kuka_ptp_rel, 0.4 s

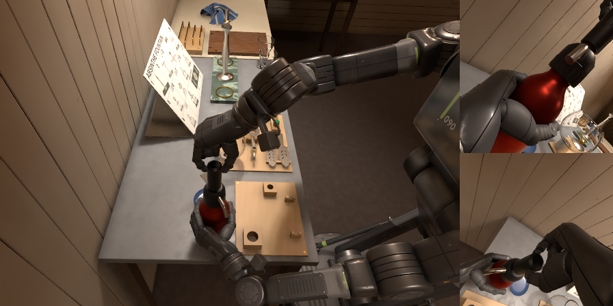R joints 74 2 -55 74 29 -98 56, 583 20 299, 0 1 -100, 100 -9 0, 14, tips 15 26 124, 16 66 125, 7 45 63, -10 42 56, -22 42 51. L joints 37 -3 2 34 106 -63 -36, 581 -2 114, -9 -100 -1, -97 9 -22, 53, tips 31 -11 122, 22 -85 124, 4 -75 128, -12 -78 122, -27 -89 109. Torso joints 372. Base. Camera 590 401 762, -7 -67 -74, -100 5 4

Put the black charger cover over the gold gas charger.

R: PTP_REL {A1 10.52, A2 -9.14, A3 -13.44, A4 -20.13, A5 7.58, A6 -9.94, A7 33.79}
R: GRIP(0.0)
L: PTP_REL {A1 -0.05, A2 0.00, A3 -0.03, A4 0.17, A5 -0.03, A6 0.05, A7 0.12}
L: GRIP(38.9)
